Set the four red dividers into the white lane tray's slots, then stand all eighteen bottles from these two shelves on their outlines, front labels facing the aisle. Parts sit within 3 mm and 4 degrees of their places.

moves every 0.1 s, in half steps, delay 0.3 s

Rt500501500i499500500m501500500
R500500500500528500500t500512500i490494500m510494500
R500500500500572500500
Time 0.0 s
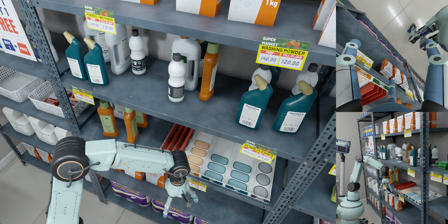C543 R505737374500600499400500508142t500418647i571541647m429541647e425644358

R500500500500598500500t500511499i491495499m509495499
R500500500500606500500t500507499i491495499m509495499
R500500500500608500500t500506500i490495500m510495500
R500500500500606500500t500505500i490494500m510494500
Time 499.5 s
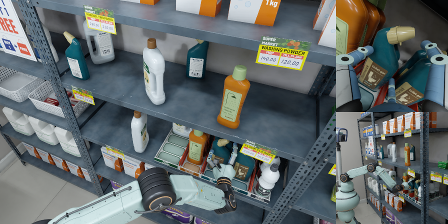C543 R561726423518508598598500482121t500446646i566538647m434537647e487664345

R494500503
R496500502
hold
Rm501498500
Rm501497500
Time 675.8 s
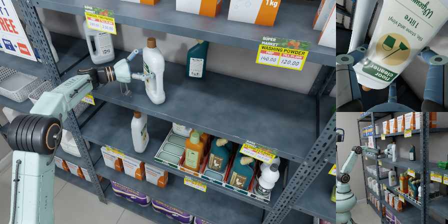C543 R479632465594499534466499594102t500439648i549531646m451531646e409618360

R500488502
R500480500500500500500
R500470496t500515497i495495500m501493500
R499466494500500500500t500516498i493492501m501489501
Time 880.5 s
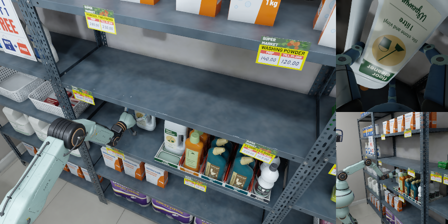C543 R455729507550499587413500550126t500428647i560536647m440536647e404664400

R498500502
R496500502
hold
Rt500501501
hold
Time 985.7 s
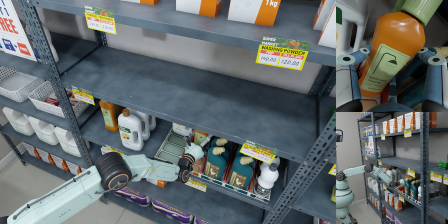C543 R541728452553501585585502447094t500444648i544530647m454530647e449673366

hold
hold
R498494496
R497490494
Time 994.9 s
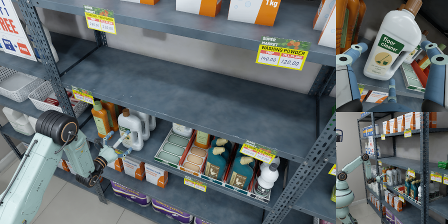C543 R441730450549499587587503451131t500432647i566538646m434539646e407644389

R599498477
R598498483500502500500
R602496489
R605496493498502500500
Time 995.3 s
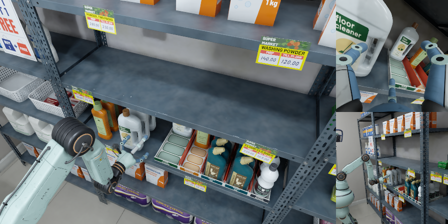C543 R463729442549499587587503451131t500432647i566538646m434539646e423644379

R605498495498504500500
R603498495
R591500498
R581500499500502502500
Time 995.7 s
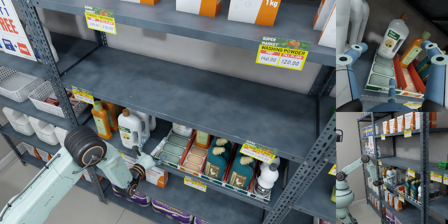C543 R486728439550500587587502450131t500432647i566538646m434539646e433646371

R587502499500504502500
R596504502500504500500
R598504509
R593504516500502500500
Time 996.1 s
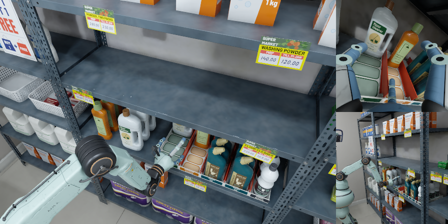C543 R507728438551500586586502449131t500432647i566538646m434539646e440651366

R570504520
R544502521
R521500514500502500500
hold
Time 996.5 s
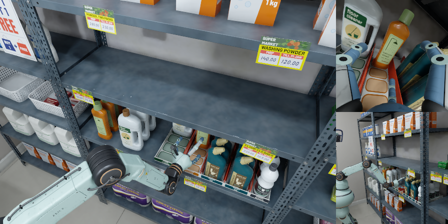C543 R529729440552500585585502448131t500432647i566538646m434539646e447661363

hold
hold
Rt500495500i497498500m503498500
hold
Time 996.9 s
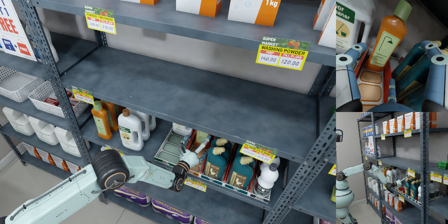C543 R535729443553500585585502447131t500432647i566538646m434539646e449666363

Rm503498500
hold
hold
hold
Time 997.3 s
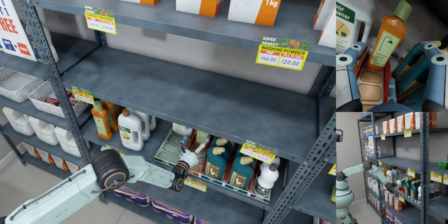C543 R535729443553500585585502447129t500428647i563537647m437537646e449666364

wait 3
R510500519
R523500543
R530502558500498502500
R532502560
R532500556
R529500549500500500500
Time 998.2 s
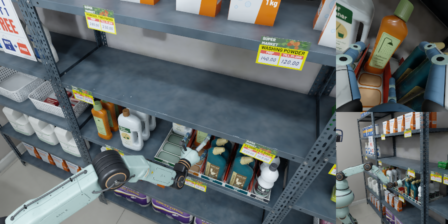C543 R537729447553500585585502447129t500428647i563536647m437536647e449669365

R523500543
R520500534
R512500519
hold
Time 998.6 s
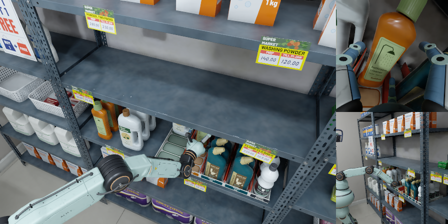C543 R544729459553501585585502447129t500428647i563536647m437536647e450681369

hold
hold
Rt500508500i492495500m509495500
Rt500516502i485491502m515491502
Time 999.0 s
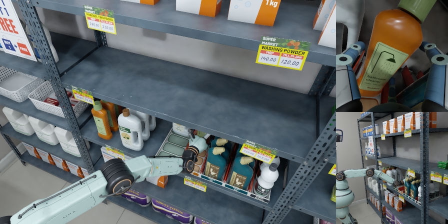C543 R547729464553501585585502447129t500428647i563536647m437536647e450688370

Rt500516502i485491502m515491502
Rt500514500i487492500m513492500
Rt500514500i489493499m511493499
Rt500516500i489492499m511492499
Rt500520499i488489498m512489498
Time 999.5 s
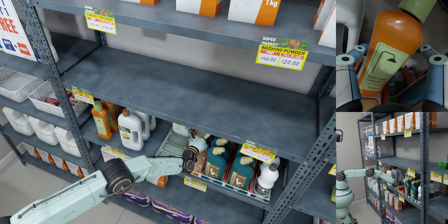C543 R547729464553501585585502447104t500438648i551530648m449530648e450687370

Rt500525498i487486498m512486498
Rt500528497i487485498m513483498
Rt500531496m514479497
hold
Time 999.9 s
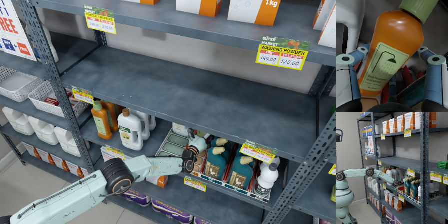C543 R547729464553501585585502447096t500440648i546529647m455529647e450687370

hold
R502494500
R502488500
hold
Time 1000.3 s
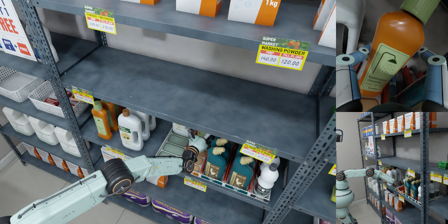C543 R547729464553501585585502447093t500443648i545529647m455529647e450687370

Rt500511498m504495499
R498494500t500518497m507491499
Rt500523496m511488498
Rt500530496m513485498
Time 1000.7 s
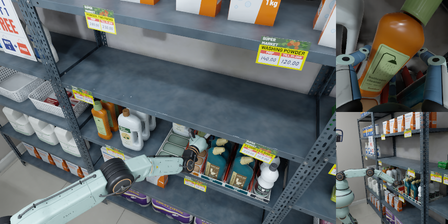C543 R547728464553501585585502447093t500443648i543530647m454528647e450687370

Rt500529496m515482497
Ri491483498m515480497
hold
hold
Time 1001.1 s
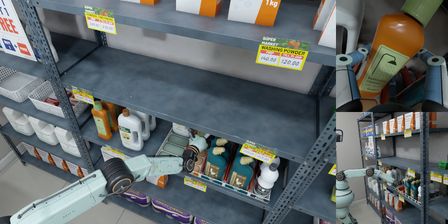C543 R547728464553501585585502447092t500443646i542530647m455528646e450686370

R498496500
R498496502500498498500
R498494504500498496500
R497494506500498496500
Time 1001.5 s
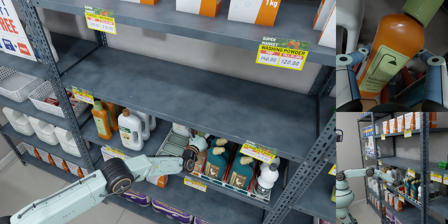C543 R547728464553501585585502447091t500443646i541530647m455527646e450686370

R497494508500496496500
R497498510500496496500
hold
hold
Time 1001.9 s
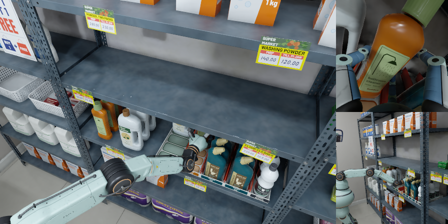C543 R547727465552499586586500448091t500443646i541530647m455527646e450687370

hold
hold
hold
hold
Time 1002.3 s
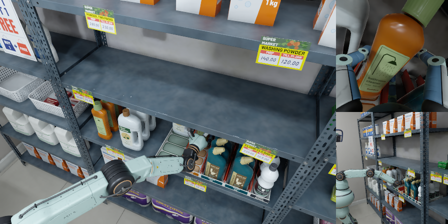C543 R546727466550498587587498450091t500443646i541530647m455527646e450690370

hold
R500498500
R500500502
R500502502
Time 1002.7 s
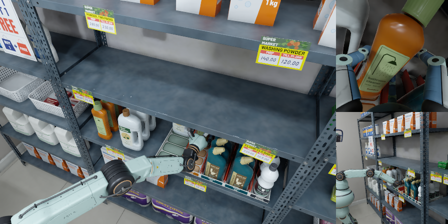C543 R546727466550498587587498450091t500443646i541530647m455527646e450690370

R498502500
hold
hold
hold
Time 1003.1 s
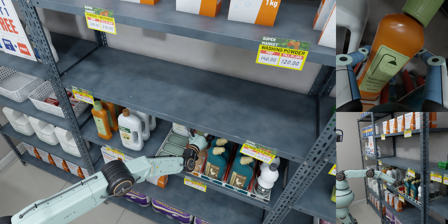C543 R547728467550498587587498450091t500443646i541530647m455527646e450691370

R500498500t500505500i510506500m490506500
Rt500482498i514508500m486508499
Rt500478496i518509498m481510497
R498500498500502500500t500475494i519508496m483509496
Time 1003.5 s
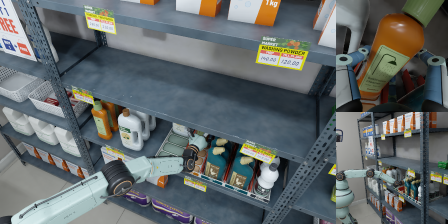C543 R546728467550498587587498450091t500443646i541530647m455527646e450691370

R500506500t500493499i511503499m492504499
Rt500506503i506499501m497501502
R500502500t500512505i503498502
Rt500510503m499500502
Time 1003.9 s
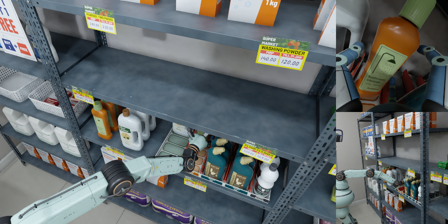C543 R546728466551498586586498449130t500423643i558540645m438537645e449690371

Ri501499501
hold
Rm500499500
hold
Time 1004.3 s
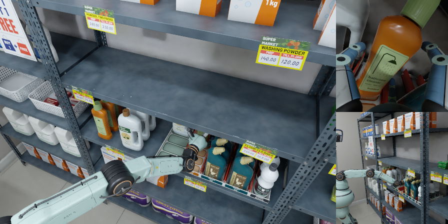C543 R546728467551498586586498449132t500430646i565540646m434539646e449691371

hold
hold
hold
hold
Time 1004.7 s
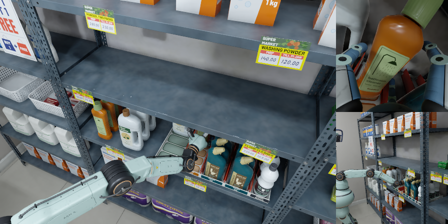C543 R546728467551498586586498449131t500433646i566539647m434538647e449691371

hold
hold
hold
hold
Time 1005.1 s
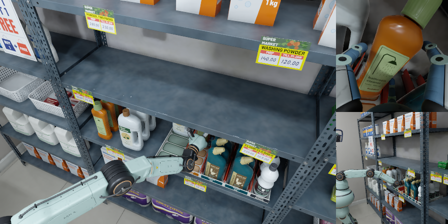C543 R546728467551498586586498449131t500433646i566539647m434538647e449691371

hold
hold
R504504500500500504500
R508508499499500508500
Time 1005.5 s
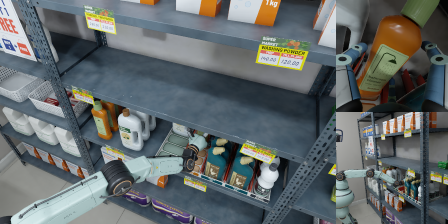C543 R546728467551498586586498449131t500433646i566539647m434538647e449691371

R508506499
hold
hold
hold
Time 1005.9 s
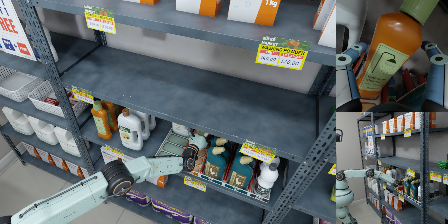C543 R547729467551500586586501449131t500433646i566539647m434538647e450692370

hold
Rt500495500i497498500m503498500
hold
Ri498498500
Rt500498500m501500500
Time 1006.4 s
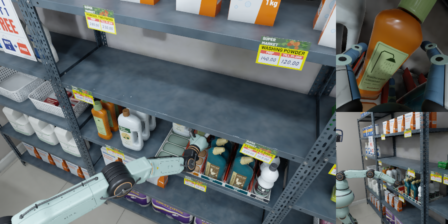C543 R548729466551500586586501449130t500433646i566539647m434538647e450692370

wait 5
Rt500516502i488493502m514492502
Rt500517502i486492502m515491502
Rt500515501i487492501m514492501
Rt500513499i490494499m510494499
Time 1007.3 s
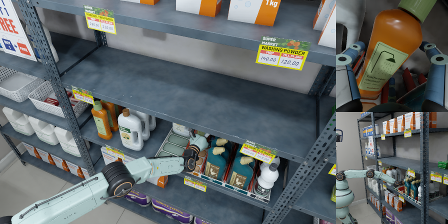C543 R548729466551500586586501449129t500428647i563536647m437536647e450692370

Rt500515499i490493499m509495498
Rt500518499i488491499m510493498
Rt500523498i487487498m511490498
Rt500528497i486485499m513486498
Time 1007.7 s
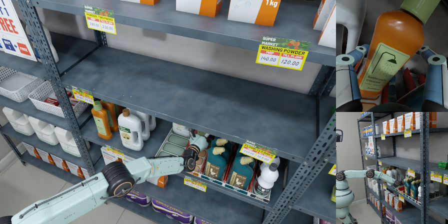C543 R548729467551500586586501449100t500440648i549530648m452529648e450692370

Rt500532496i487485499m514482498
Rt500533495m514479497
hold
hold
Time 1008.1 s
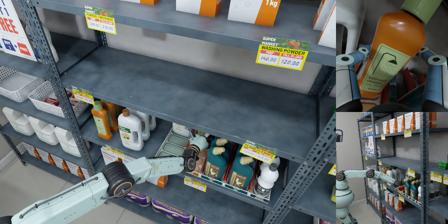C543 R548729467551500586586501449094t500443647i546530647m455529646e450692370

R500494500t500512498m505491500
R500488500t500518497m507487499
R500488500t500524495m510483499
Rt500531495m514480497
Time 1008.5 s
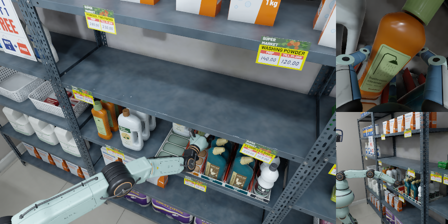C543 R548729467551500586586501449093t500445647i546531647m455529646e450692370

Rt500534494m514480497
Rt500534494m514479497
hold
hold
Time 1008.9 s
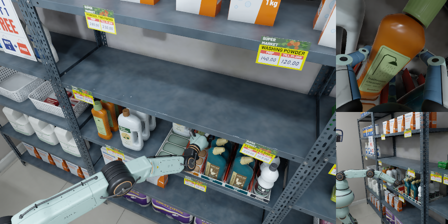C543 R548728467551500586586501449093t500444646i543532647m454528647e450691370

hold
R498496500
R496496500
R496496500500502498500
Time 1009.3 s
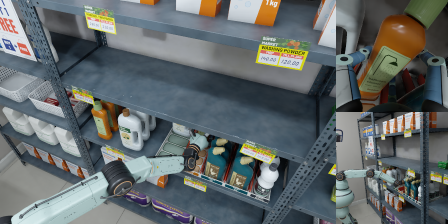C543 R548728467551500586586501449092t500446646i543533647m453528647e450691370

R494492499500502496500
R492492499501502494500
R492496499499502494500
hold
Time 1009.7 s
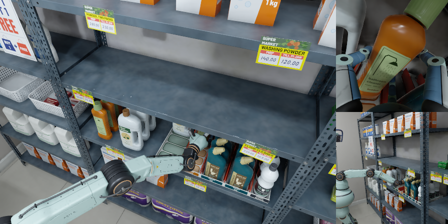C543 R547728467552500586586500448092t500446646i542533647m453528647e449690370

hold
hold
hold
hold
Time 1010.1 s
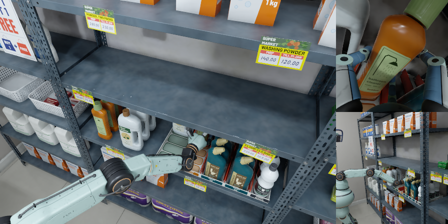C543 R546727467552498585585497448092t500446646i542533647m453528647e449688371

hold
hold
R498500500500502500500
R498502500
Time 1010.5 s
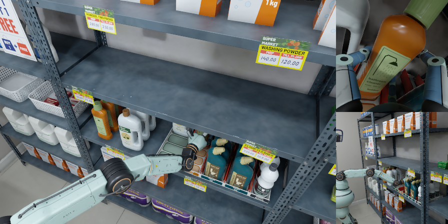C543 R546727467552498585585497448092t500446646i542533647m453528647e449688371

R498504500
R498504498
hold
hold
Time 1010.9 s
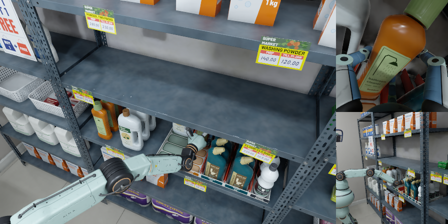C543 R546728467553498585585497447092t500446646i542533647m453528647e449688371

hold
Rt500485499i511506500m489506500
Rt500480498i513507500m487507500
R500498500t500477496i516509498m484509498
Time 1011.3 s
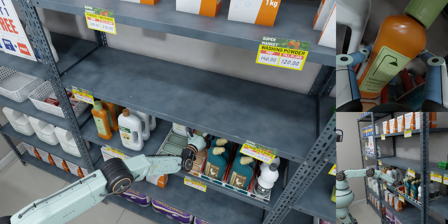C543 R546728466553498585585497447092t500446646i542533647m453528647e449688371

R500504500500500500500t500484497i516509496m488508498
Rt500500501i511503499m493504500
Rt500508503i507499501m496502501
Rt500510503i505497501m497501501
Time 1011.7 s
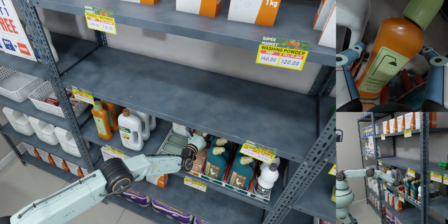C543 R546728466553498585585497447125t500425643i555540647m440535646e449688371

Rt500506502i503498501m497501500
Ri502499500
Ri501499500
hold
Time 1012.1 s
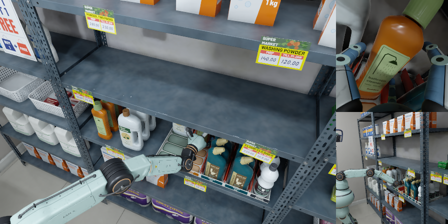C543 R546728466553498585585496447133t500431646i566541646m434539647e449689371

hold
R492500479
R482500460
R471498449
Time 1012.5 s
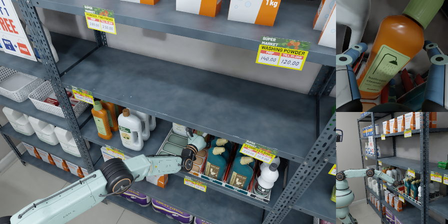C543 R546728466553498585585497447133t500432647i567540647m432539646e449689371

R458500447
R437500451
R418500459
R405498467
